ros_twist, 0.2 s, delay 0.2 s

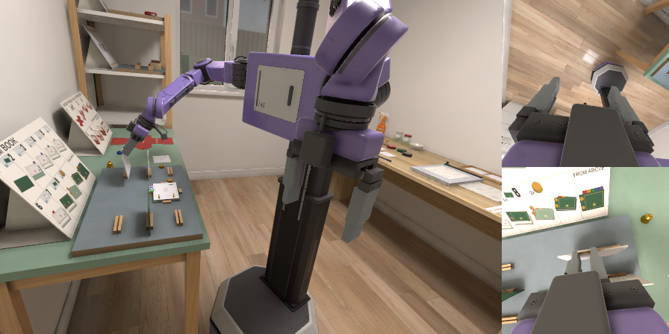R 466 -452 917, 53 -17 -83, -32 -95 -1, 21. L 425 418 1113, 0 0 -100, 0 -100 0, 94. Base. Camera 705 587 1294, -60 -70 -38, -78 62 10

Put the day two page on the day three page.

right_twist: {linear: {x: 0.007, y: 0.179, z: -0.022}, angular: {x: 0.29, y: 0.86, z: -0.01}}
right_gripper: {position: 0.000}
left_twist: {linear: {x: 0.000, y: 0.000, z: 0.000}, angular: {x: 0.00, y: 0.00, z: 0.00}}
left_gripper: {position: 0.094}
cmd_vel: {linear: {x: 0.000, y: 0.000}, angular: {z: 0.00}}
